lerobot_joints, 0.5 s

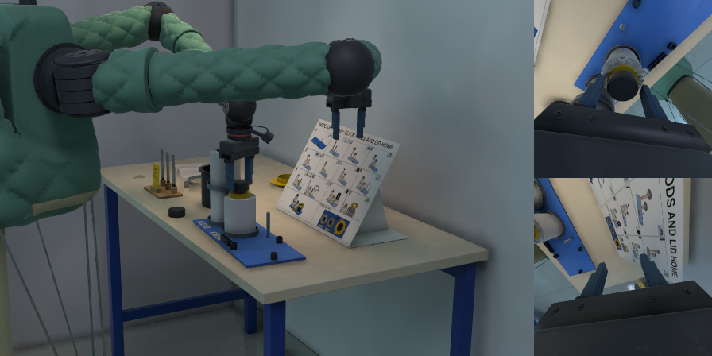R joints 99 52 -99 101 -86 87 -23, 801 -300 282, 0 0 -100, 95 -32 0, 58. L joints 101 14 -113 115 91 -67 21, 572 -125 151, 0 1 -100, -98 -21 0, 63. Torso joints 681. Base. Camera -720 -1828 697, 61 75 -24, 78 -63 0
{"right_j1.pos": 98.6, "right_j2.pos": 51.8, "right_j3.pos": -98.6, "right_j4.pos": 100.8, "right_j5.pos": -85.7, "right_j6.pos": 87.0, "right_j7.pos": -22.8, "right_grip.pos": 53, "left_j1.pos": 101.1, "left_j2.pos": 13.6, "left_j3.pos": -113.1, "left_j4.pos": 115.2, "left_j5.pos": 90.8, "left_j6.pos": -67.4, "left_j7.pos": 21.2, "left_grip.pos": 57, "t1.pos": 681.4, "forward.pos": 0.0, "left.pos": 0.0, "turn_left.pos": 0.0}

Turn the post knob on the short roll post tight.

{"right_j1.pos": 98.6, "right_j2.pos": 51.8, "right_j3.pos": -98.6, "right_j4.pos": 100.8, "right_j5.pos": -85.7, "right_j6.pos": 87.0, "right_j7.pos": -22.8, "right_grip.pos": 53, "left_j1.pos": 101.7, "left_j2.pos": 13.4, "left_j3.pos": -113.7, "left_j4.pos": 115.3, "left_j5.pos": 90.9, "left_j6.pos": -66.6, "left_j7.pos": 85.8, "left_grip.pos": 57, "t1.pos": 681.7, "forward.pos": 0.0, "left.pos": 0.0, "turn_left.pos": 0.0}
